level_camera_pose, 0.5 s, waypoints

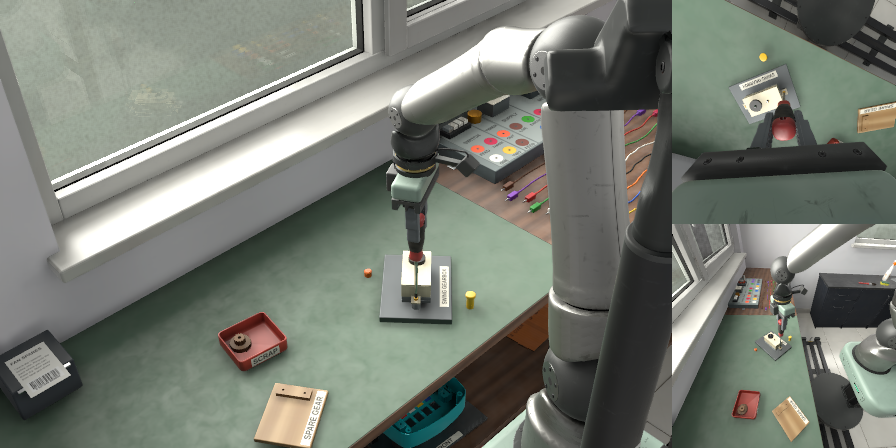R 88 832 1051, 2 100 -1, -36 0 -93, 28. Base. Camera 1026, -3 61 79, 100 6 0
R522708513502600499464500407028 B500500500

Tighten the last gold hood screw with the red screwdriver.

R522707513502600500513500401019
